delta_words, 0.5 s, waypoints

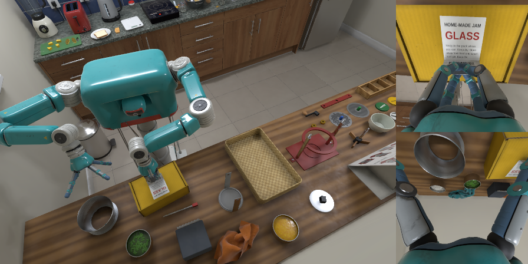R -470 772 354, 25 82 -51, 89 -40 -21, 126, tips 0 -105 99, 104 0 100, 0 104 100, -104 0 100. L -262 895 426, 7 99 -11, -29 -9 -95, 0, tips 0 7 124, 7 0 124, 0 -7 125, -8 0 123. Base. Camera 1870, -5 80 60, 100 6 0

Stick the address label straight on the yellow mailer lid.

R right 0t500500499i502500498m500501498r499500498 L right 1 down 25 near 3 tipaway 7 tipleft 4 open 29t500516499i517500498m500482498r483500499 B500500500
